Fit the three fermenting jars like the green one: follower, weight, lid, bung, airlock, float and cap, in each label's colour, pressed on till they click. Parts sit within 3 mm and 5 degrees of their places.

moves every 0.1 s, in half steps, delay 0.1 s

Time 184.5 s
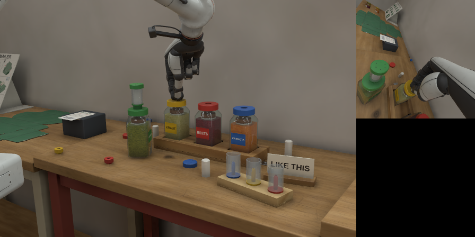C515 R496566548497600509475491596000t521562674i529574678m509571676r487557584l470558576e426468467

R496492506i499476489
R497482503l500501498
R498480501t505531485i500481491m499487492r500501501l500500501
R499486498t502506496i502501498m500504498r500500505l500500504
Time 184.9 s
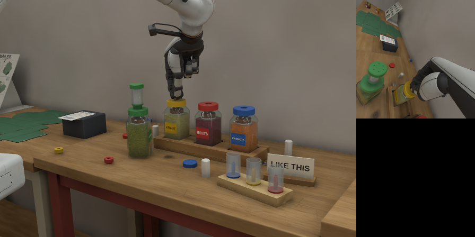C515 R496565549497600508475491596000t521563674i530574678m509571676r486558581l469559573e425467467

R497492499t500483501i501511499m501518501r500499511l501498507
Rt498479502i501516501m499519501
Ri501514501m500515503l500499503
Ri501508501r500500503l500500502
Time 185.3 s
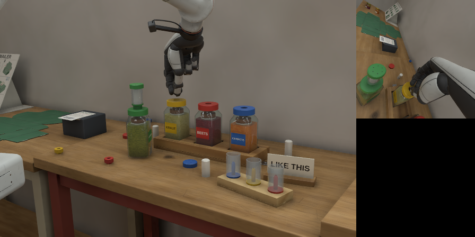C515 R496563549498600508475491596011t522552675i533583677m510585677r486557590l470557579e424467467

Rt500497501r500500503l500500502
Rl500500502
Rl500500502
Rl501499502
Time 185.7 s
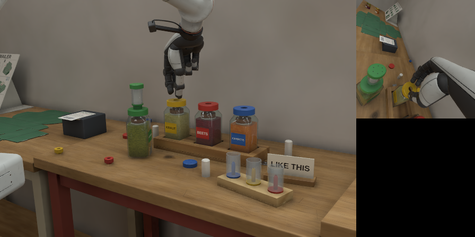C515 R496563549498600508475491596028t521542677i534591678m509591678r486557594l469557582e424467467

R497500499l501499501
Rl501499501
hold
hold
R492466497500498500500t500497500i500503500m500503500
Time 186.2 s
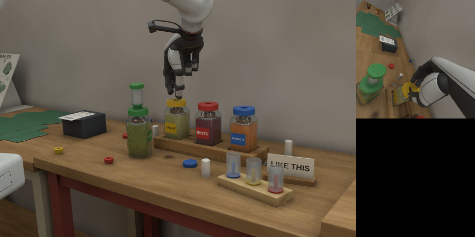C515 R496563549498600508475491596028t521542677i534591678m509591678r486557594l470556584e424467467

R483434496
R461418494499496498500
R439426492497494499500
R416442490497492499500
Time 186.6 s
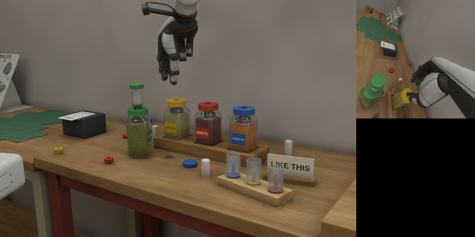C515 R490550548498600508473492596033t521539677i534594678m509594678r486557594l470556584e419462465

R403466489498492501500
R392488489498492501500
R394502489498492501500
R394514489499492503500
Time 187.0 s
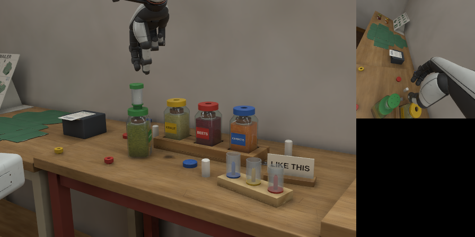C515 R469544546499600507467493594034t521539677i534594678m509594678r486557594l470556584e404454459

R394524489499492503500
R398534487498492501500
R401538490498492501500
R403544489498492501500
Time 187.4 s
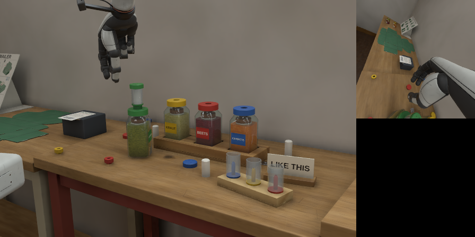C515 R447550544499600506462494592034t521539677i534594678m509594678r486557594l470556584e390449452

R406550491499492503500
R413554492499494503500
R416560490498494501500
R418566490498494501500
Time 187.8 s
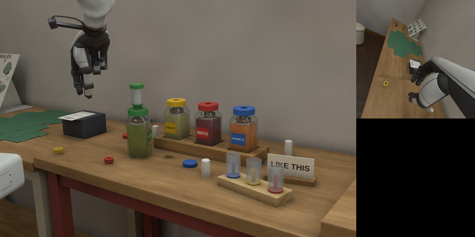C515 R426561542499600504457496590034t521539677i534594678m509594678r486557594l470556584e383448448

R426570493501494502500
R432580493501494502500
R443586493501494502500
R457588496500494500500
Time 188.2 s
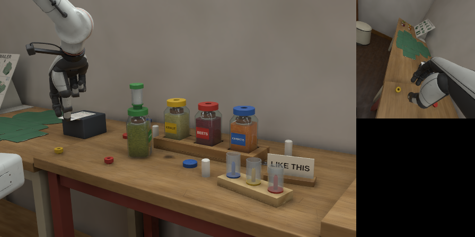C515 R411578540499600503453497588034t521539677i534594678m509594678r486557594l470556584e382448449

R469590497
R482574499
R495552498503498501500
R500524500
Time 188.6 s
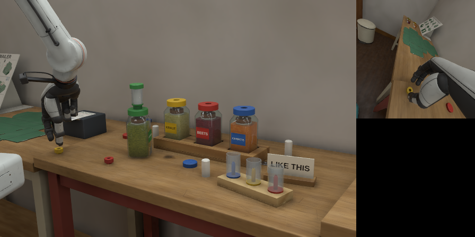C515 R404595540499600502451498587034t521539677i534594678m509594678r486557594l470556584e388450459

hold
hold
hold
hold
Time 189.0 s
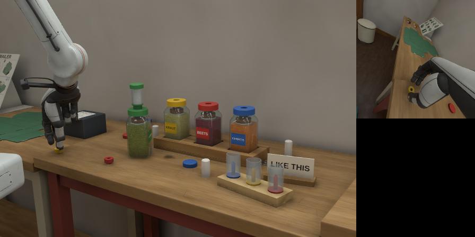C515 R404597540498600503450496587034t521539677i534594678m509594678r486557594l470556584e390451462

hold
R502500499
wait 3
R502512499
R502524499
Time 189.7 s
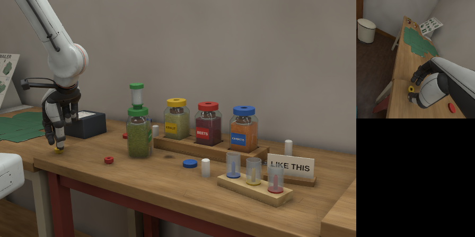C515 R405598540498600503450496587034t521539677i534594678m509594678r486557594l470556584e391451462

R502524499
R502518499
hold
R499502498
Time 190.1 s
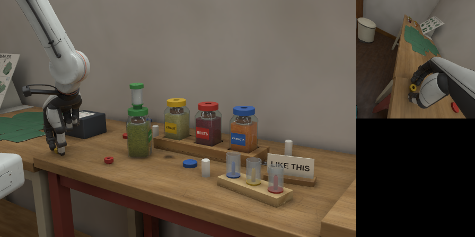C515 R405602540498600503451496587034t521539677i534594678m509594678r486557594l470556584e394453466

Rt500506500i500494500m500494500
Ri500489500m500489500
Ri500494500m500494500
Rt500506500i499494500m499495500
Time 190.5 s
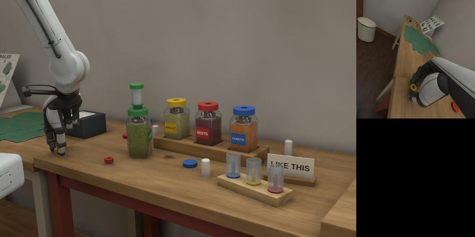C515 R405602540499600503450497587023t521542677i534586678m509586678r486557594l470556584e393453466

Rt500506500
hold
Rt500504498i500498499m500499499r500500499
Rt501508497i500496498m500497498r500500497l500500498
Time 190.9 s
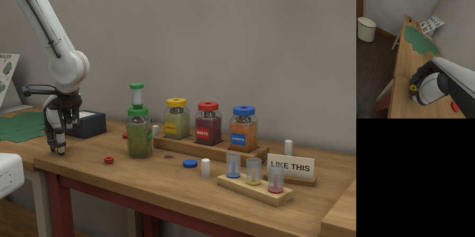C515 R405602540499600503451497587019t521544678i534584679m509584678r486557594l470556584e393453466

R499498498r500500496l501500496
R499488498t501508498i499496499r500500496l501501496
R502468499m500497499r500500496l501501496
R504448500r500500496l501501497
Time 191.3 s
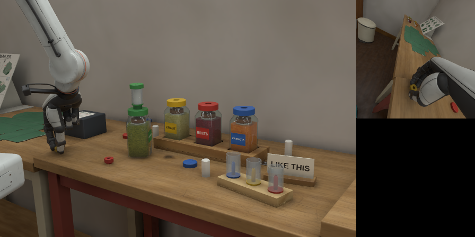C515 R405601540499600503450497587016t522546676i534583678m509583677r486557590l470556580e393452465

R513428501r500500496l500501497
R527412502r500501496l500501497
R545404504
R558410505r500501496l500501497
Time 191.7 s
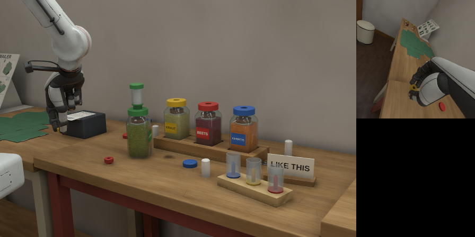C515 R409584541499600504450496587016t522546676i534583678m509583677r486557585l470558576e386449455

R569414507
R577420508r499501497l500501497
R583428508
R590432509r499502498
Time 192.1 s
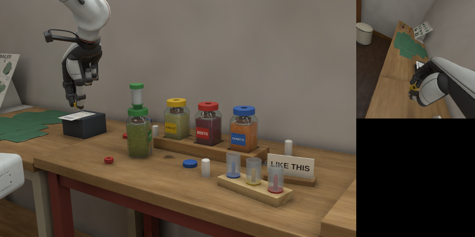C515 R425566542498600504450496587016t522546676i534583678m509583677r486558581l469559573e384448450

R590442509
R592446510497500499500
R597452511r500502499
R601456511
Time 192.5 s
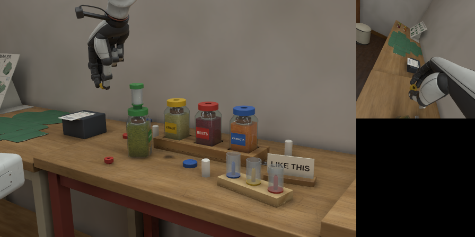C515 R445553544498600503450496587016t522546676i534583678m509583677r486560580l469559572e392450454

R604464512
R604472512
R606482511
R608494512
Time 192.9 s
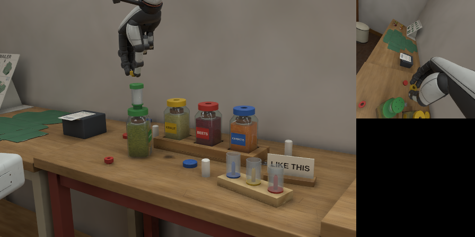C515 R468545547498600503450496587016t522546676i534583678m509583677r486561580l469559572e405455462

R602512513
R600534512
R579554509
R552572507
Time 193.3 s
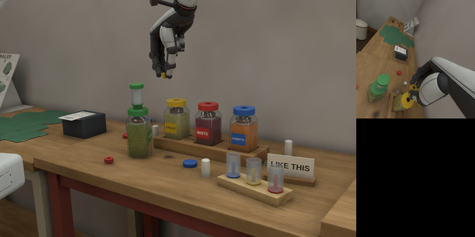C515 R490550550497600503450496587016t522546676i534583678m509583677r486561580l469559572e423466469

R527570502
R509552501
R499528498
hold
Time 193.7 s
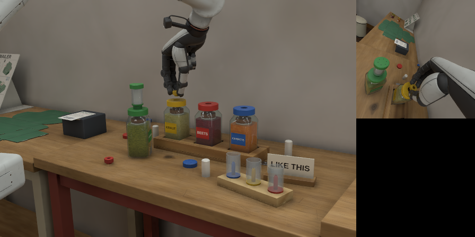C515 R496563550498600503450496587016t522546676i534583678m509583677r486561580l469559572e431474473

Rt499507498i499495498
hold
hold
hold
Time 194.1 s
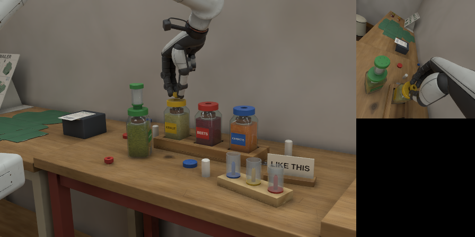C515 R496564550498600503450496587016t521546676i534583678m509583677r486561580l469559572e431474472

R497498499
R495498498
hold
hold
R497498499
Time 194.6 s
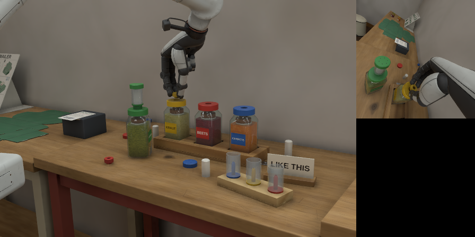C515 R496564550498600503450496587016t521546676i534583678m509583677r486561580l469559572e430474472

hold
hold
R495500498
R495504498t501507499i499497499
R495504498
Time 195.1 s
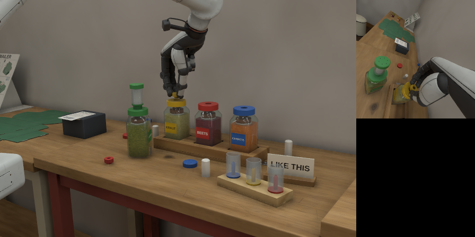C515 R495564550498600503450496587016t521546676i534583678m509583677r486561580l469559572e430474472

R497502499
R497502499
R499504498
hold
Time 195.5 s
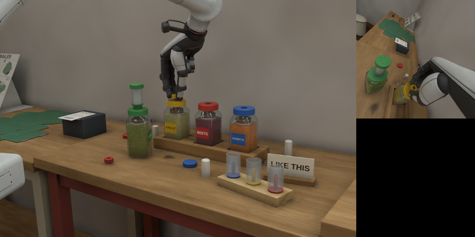C515 R495565550498600503450496587016t521546677i533583678m509583677r486561580l469559572e430474472

hold
hold
Rt500503499i500498499m500499499
Rt501500500i500499500m500499500
Rt500499500i500501500m500501500
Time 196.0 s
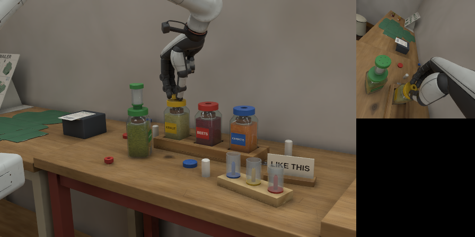C515 R495566550498600503450497587016t521546677i534584678m509584677r486561580l469559572e430474472

Rt500498500i500502500m500502500
Rt500497500i500502500m500503500
Rt500496500i500503500m500503500
Rt500494500i499504500m500504500
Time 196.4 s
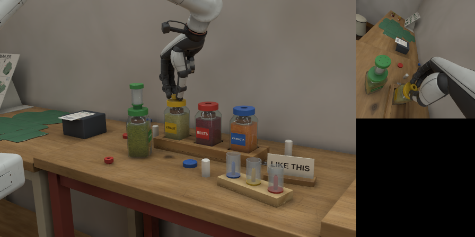C515 R495566550498600503450497587020t521545676i534586678m509586678r486561580l469559572e430474473

Rt500493501
Rt500493501i500501500m500501500
hold
R497496497t500494501
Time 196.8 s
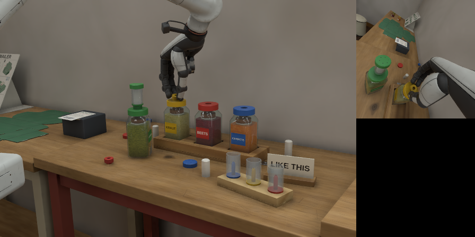C515 R495566550498600503450497587027t521541676i533589678m509589678r486561580l469559572e430474473

R497488497r501500500l499500500
R500478496505500502500t500506500i500495500m500496500r501496514l500496512
R505478491509500505500t500508499
R505484491t500508499m500496500
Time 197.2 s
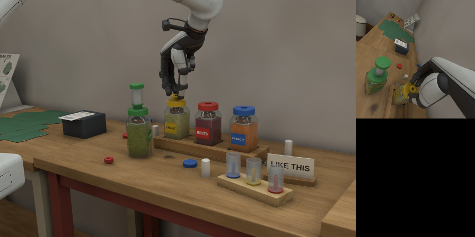C515 R495563550497600505450494587026t521540677i534587678m509587678r487558586l469556578e430473472

R500492496503500503500t500506500r499500504l501500503
hold
Rt500503500
Rt501510497i499494498m500494498r500500498l501500499
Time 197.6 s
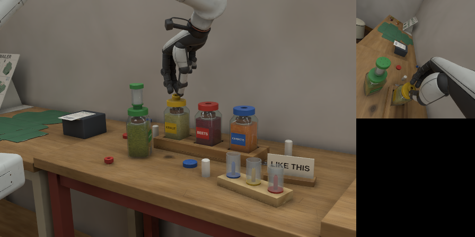C515 R496562549496600508450491586016t521547677i534584678m509584678r486557594l470555584e431474471

Rt500502500i500498500m500498500r499500500l501500500
Rt500503500i500496500m500496500r499500500
Rm500498501r500500501l500500501
Rt500503501i500496501m500496501
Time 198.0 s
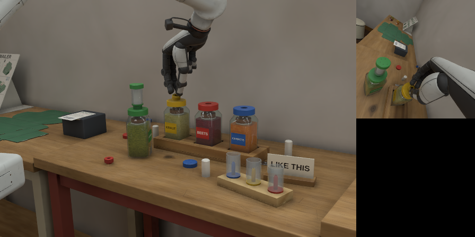C515 R496562549495600508450491586008t522551676i533580678m509581677r485557594l470555584e431474471

Rt500503500i500496500m500496500
Rt500504500i500495500m500495500
Rt499505500i500495500m500496500
R497502499i500497500
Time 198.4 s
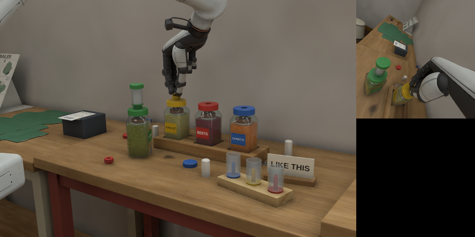C515 R496562549495600508450491586000t522555677i534575678m509575678r486557594l470555585e431474471

R497510499t500503500
R497520497t502519493i498490496m499490495r500501497l501501498
R498526494t504536483i495481492m499482490r500500496l501501496
R500538494t506546475i493476488m498478487r500500496
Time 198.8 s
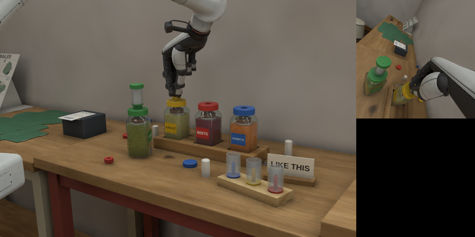C515 R496564549496600508451491586000t521559676i534573678m508572677r486557593l470556584e432474471

R500550494t506544476i493475488r500500496l501501496
R500558494m495481489r500500496l501501496
Ri492476489r500500496
R501548497i493475488r500501496l500501497
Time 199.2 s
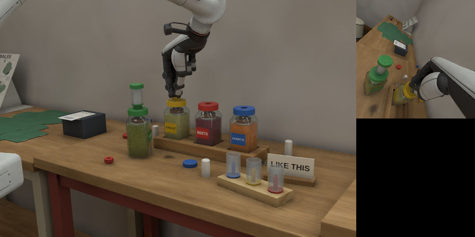C515 R496564549496599509451490586000t520562675i534574679m508571675r486557587l470557578e432474471

R501532502r500501496l500501497
R501516502m499481490r500501496l500501497
R499502503r499501496l500501497
R499490503l500501497
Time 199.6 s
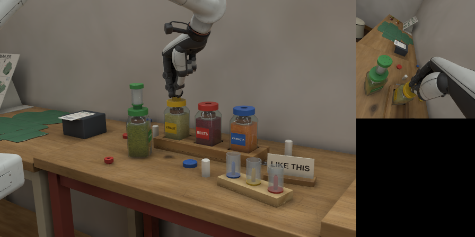C515 R496564549496600508451491587000t521562675i535573678m508570675r486558583l470558575e432474471

R498480501r499502498
R497474499t506536481i493480490m500484491r500501500l501500500
R497478499t503513493i497496497m501499497r500499503l500500504
R497492499t501487501i500513500m501515501r500498509l501497509
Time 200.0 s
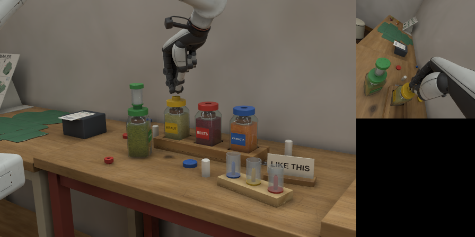C515 R496561549496600508451491586000t521564674i532572678m507570676r486559581l469559573e431474471

Rt501478502i502516501m501519502r500499507l501497510
Ri502516501m501518503r500499505
Ri500510501r500500503l500499504
Rr500500503
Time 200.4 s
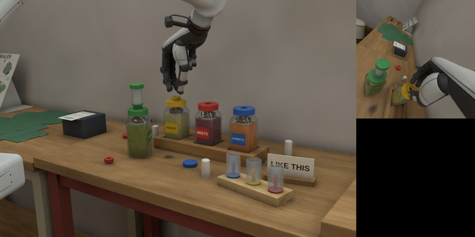C515 R496560549495600508450491586024t522544676i534589678m508590678r486557589l470556583e431474471

Rr500500503
R497488497500508500500t500497500i500503499m500503500r500500503
R491474495500520500500
R485464491500530500500i500503500
